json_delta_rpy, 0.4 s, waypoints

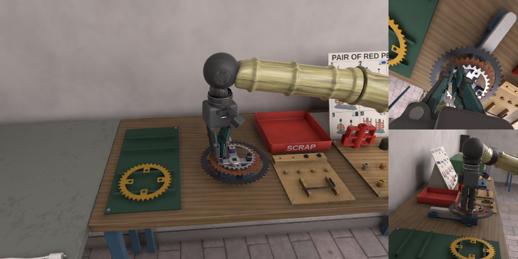R 700 15 94, 0 0 -100, 4 -100 0, 9. Camera 119 229 558, 81 -20 -55, -25 -97 -2

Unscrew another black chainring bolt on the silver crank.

{"arm": {"position": {"x": -2.8, "y": 8.8, "z": -0.2}, "rotation": {"roll": 0.1, "pitch": -0.4, "yaw": 37.3}, "grip": 0.00}}
